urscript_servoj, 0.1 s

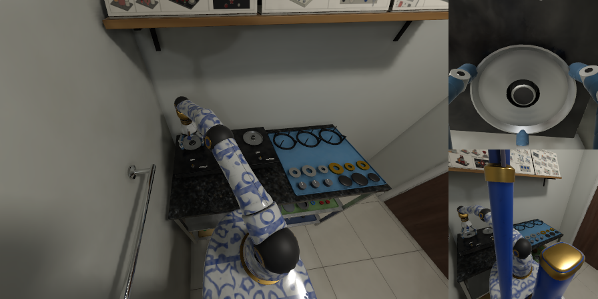R joints -18 66 15 38 -15 77 -37, 654 252 113, 1 -1 -100, 42 91 -1, 117, tips 0 -67 147, 59 32 147, -57 32 148. Torso joints 580. Base. Camera 17 141 761, 64 -9 -76, -13 -99 0
servoj([-0.3203, 1.1522, 0.2652, 0.6717, -0.2616, 1.3366, -0.6470])
rq_move(45)
set_thumb([0.000, -0.067, 0.147])
set_index([0.059, 0.032, 0.147])
set_middle([-0.057, 0.032, 0.148])
set_torso([0.580])
set_base([0.000, 0.000, 0.0000])

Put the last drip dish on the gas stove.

servoj([-0.3228, 1.1764, 0.2625, 0.6615, -0.2636, 1.3194, -0.6474])
rq_move(72)
set_thumb([0.000, -0.055, 0.149])
set_index([0.044, 0.021, 0.148])
set_middle([-0.043, 0.023, 0.149])
